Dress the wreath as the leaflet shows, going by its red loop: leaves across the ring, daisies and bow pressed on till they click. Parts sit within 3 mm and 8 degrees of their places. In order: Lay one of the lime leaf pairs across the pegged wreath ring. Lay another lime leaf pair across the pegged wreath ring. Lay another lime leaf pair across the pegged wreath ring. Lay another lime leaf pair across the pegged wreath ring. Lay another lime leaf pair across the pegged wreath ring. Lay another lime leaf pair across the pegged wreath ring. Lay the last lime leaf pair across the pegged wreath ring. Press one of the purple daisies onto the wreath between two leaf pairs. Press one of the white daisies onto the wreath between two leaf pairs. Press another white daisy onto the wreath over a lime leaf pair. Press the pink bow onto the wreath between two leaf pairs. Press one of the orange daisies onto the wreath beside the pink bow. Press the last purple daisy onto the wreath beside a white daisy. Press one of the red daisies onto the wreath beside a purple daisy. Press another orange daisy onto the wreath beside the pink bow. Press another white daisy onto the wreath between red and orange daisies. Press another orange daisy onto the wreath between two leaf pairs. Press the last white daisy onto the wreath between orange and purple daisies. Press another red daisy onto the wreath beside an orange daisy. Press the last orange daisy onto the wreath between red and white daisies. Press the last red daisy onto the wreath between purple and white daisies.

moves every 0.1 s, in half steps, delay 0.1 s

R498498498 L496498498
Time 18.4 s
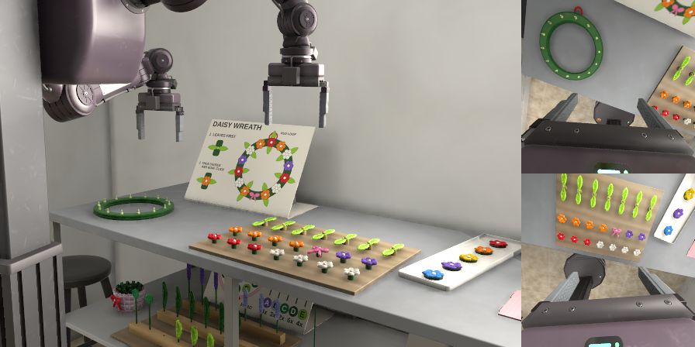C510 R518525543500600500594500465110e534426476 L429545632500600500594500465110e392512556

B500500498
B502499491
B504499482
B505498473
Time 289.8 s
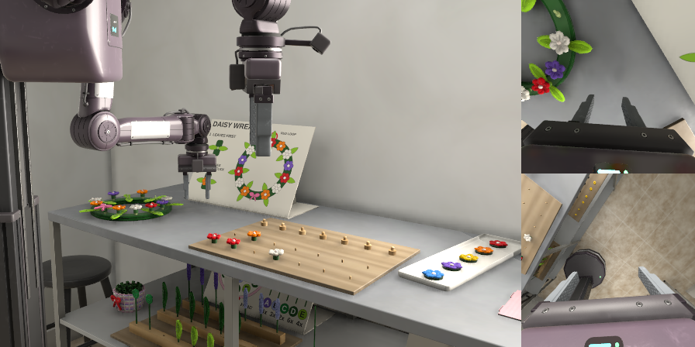C510 R500525451500600500509500400110e447426408 L456591643500600501600500509050e398532573

L555498412498536500500
L553500410500536500500
L551500410500536500500
L549500409498534498500
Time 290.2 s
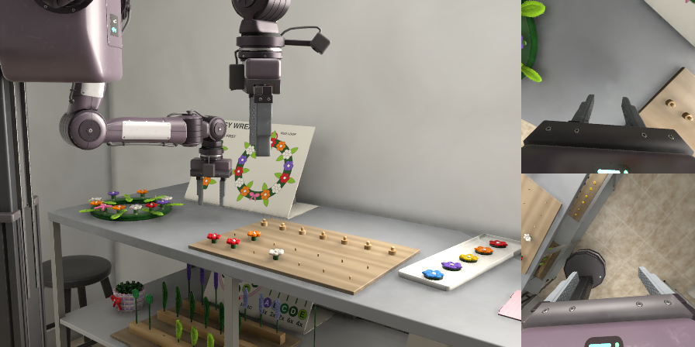C510 R500525451500600500509500400110e447426408 L468591623500600501598501481050e392531574

L549500409498534498500
L549500407498536500500
L547500407500536500500
L547498407500536498500
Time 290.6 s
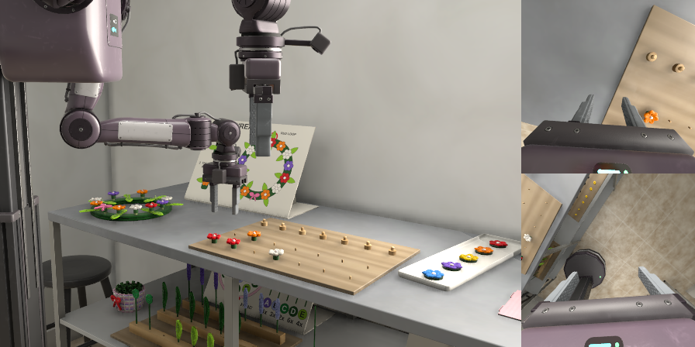C510 R500525451500600500509500400110e447426408 L479591602500600500590500456050e392531579

L547498409498536500500
L549498409498536500500
L551500410498536500500
L551498410498536498500
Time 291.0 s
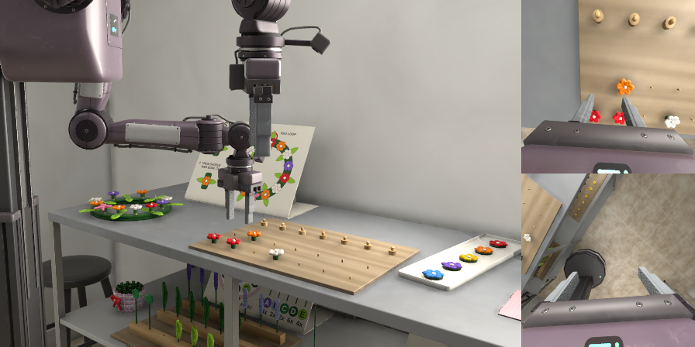C510 R500525451500600500509500400110e447426408 L490591581500600500574501433050e401532582

L551498410498536498500
L553498412500536500500
L555498416500534500500
L548498429498530500500
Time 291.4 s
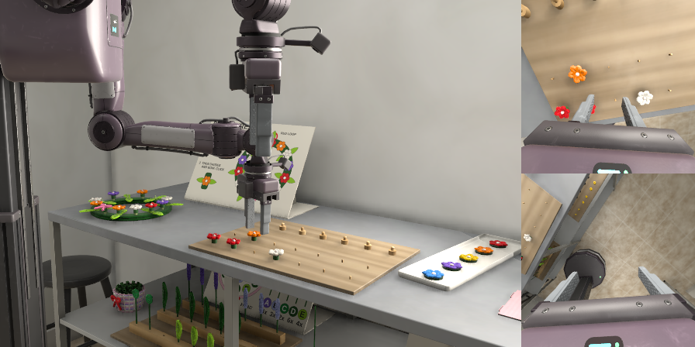C510 R500525451500600500509500400110e447426408 L502591561500600501553501415050e415532580

L538498443498524498500
L523498463498514498500
L513498480498508500500
L504498492
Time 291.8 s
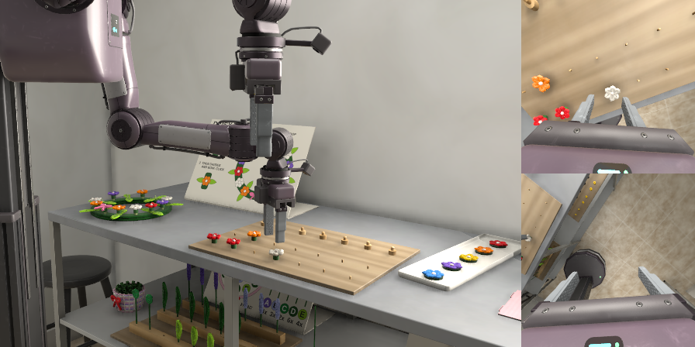C510 R500525451500600500509500400110e446426408 L509591550500600500539500408050e423531577

L500498500500502498500
L500498502
hold
hold
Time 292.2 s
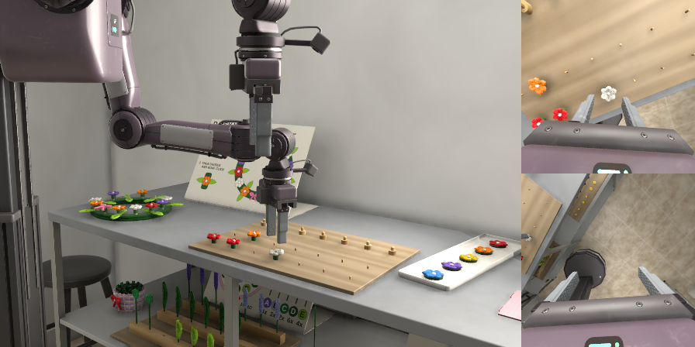C510 R500525451500600500509500400110e446426408 L510591549500600500538500407050e423531577

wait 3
L496498504
hold
L498500504
hold
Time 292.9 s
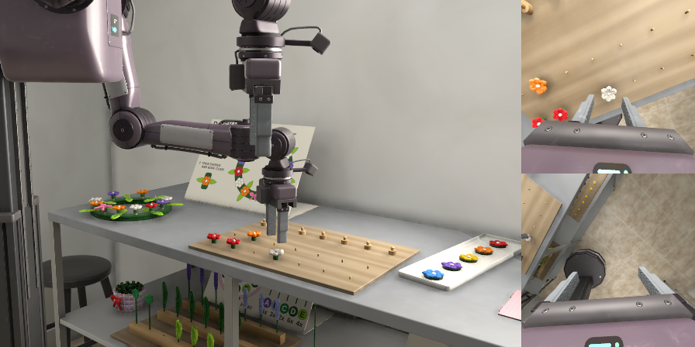C510 R500525451500600500509500400110e446426408 L510591550500600500538500407050e423531577

hold
L498510500500496500500
L498522498500492500500
L498532498500492500500
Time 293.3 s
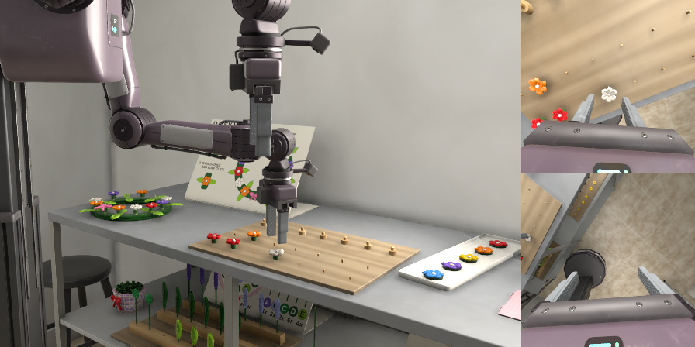C510 R500525451500600500509500400110e446426408 L510592550500600500539500408050e423531577

L498534500
L498530502
L498522502
L498514502
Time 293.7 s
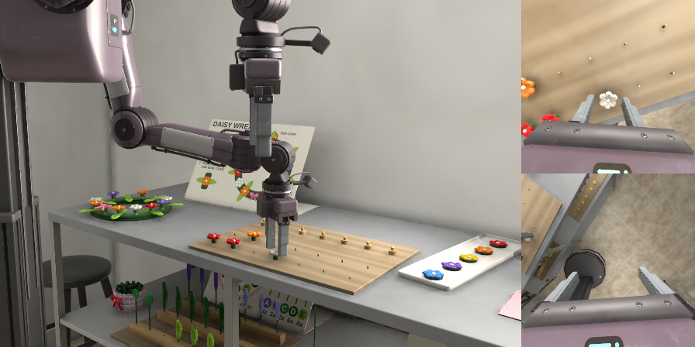C510 R500525451500600500509500400110e446426408 L510599549500600500542500409050e424530576

L498506502
hold
hold
L498500502498500500478
